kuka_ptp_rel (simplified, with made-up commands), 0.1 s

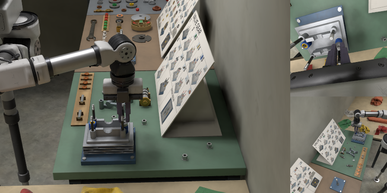R joints 97 101 -79 117 -75 94 -69, 577 -252 114, 0 0 -100, 100 1 0, 10. Torso joints 584. Base. Camera 626 -1435 890, 1 86 -51, 100 -2 -1

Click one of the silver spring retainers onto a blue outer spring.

PTP_REL {A1 0.01, A2 -0.28, A3 -0.44, A4 0.19, A5 -0.43, A6 -0.29, A7 0.06}
GRIP(9.9)
